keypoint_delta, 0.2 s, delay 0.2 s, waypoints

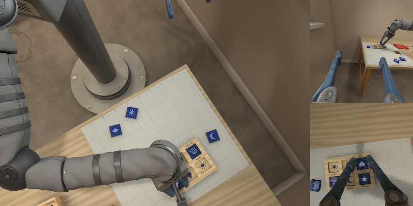R 66 825 -90, 23 91 -35, -84 0 -55, 38. L 109 703 494, 41 20 -89, -91 3 -41, 124. Camera 868, -1 97 23, 100 1 0

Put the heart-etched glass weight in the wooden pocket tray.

R500512500508500506492500494 L500500500
